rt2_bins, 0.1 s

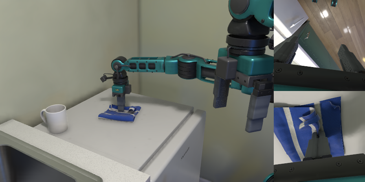R 449 -656 23, 0 0 -100, -52 -86 0, 4. L 345 -29 289, 0 0 -100, 0 100 0, 94. Camera 650 328 511, -25 -89 -38, -96 28 -1

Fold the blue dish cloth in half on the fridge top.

0 128 128 128 128 128 128 189 128 128 128 128 128 128 0
